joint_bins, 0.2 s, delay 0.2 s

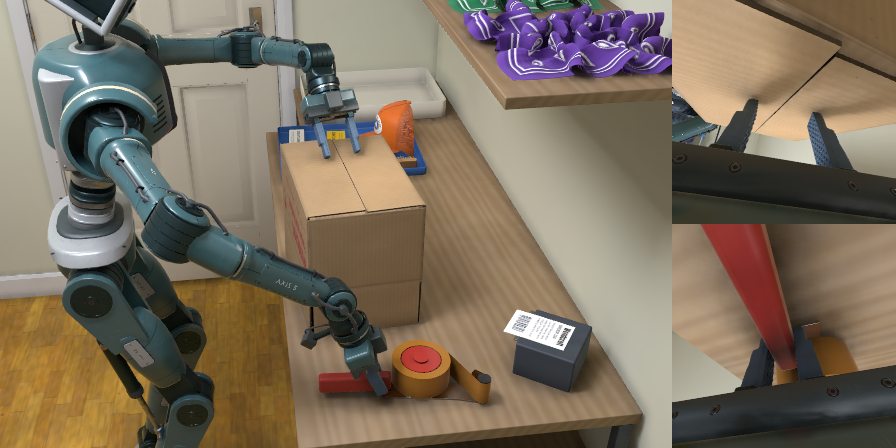R joints 76 74 -113 79 84 -33 21, 467 -539 826, 37 -7 -93, 17 99 0, 22. L joints 83 14 -76 86 90 -59 -12, 492 -127 1099, 11 -68 -73, 99 16 0, 56. Torso joints 449. Base. Camera 172 -1568 1828, 18 83 -53, 98 -22 -1

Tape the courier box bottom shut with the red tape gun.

146 141 142 150 103 95 105 3 128 128 128 128 128 128 128 130 128 128 128 128
